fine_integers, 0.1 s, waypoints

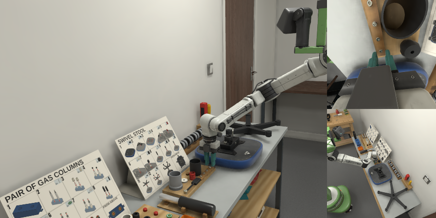R 863 112 50, 0 0 -100, 100 -1 0, 24. Base. Camera 266 1416 729, 54 -81 -25, -84 -54 -6
86256,11189,5048,22298,22102,-64,2417,0,0,0

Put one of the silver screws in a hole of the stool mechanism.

86155,11128,3877,22391,22140,42,2417,-2,17,-3
